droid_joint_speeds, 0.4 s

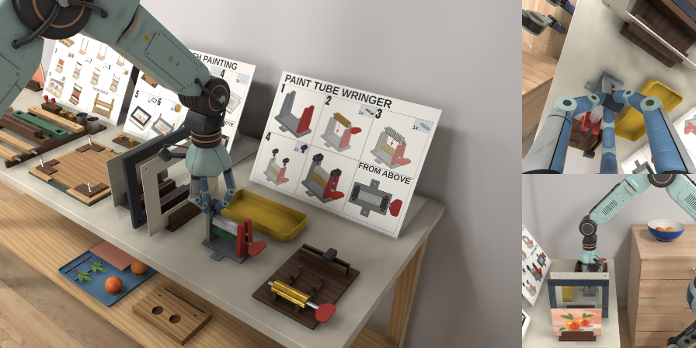R joints -9 36 91 -2 45 -4, 524 84 102, -1 -1 -100, 97 24 -1, 15, tips 0 -14 146, 14 7 146, -14 8 145. Torso joints 281. Base. Camera 63 -639 697, 55 66 -52, 77 -64 0

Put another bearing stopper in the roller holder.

[-0.01, -0.03, -0.01, 0.00, 0.04, 0.00, 0.76, 0.000, 0.028, -0.028, -0.031, -0.018, -0.044, 0.031, -0.015, -0.043, 0.000, 0.000, 0.000, 0.000]
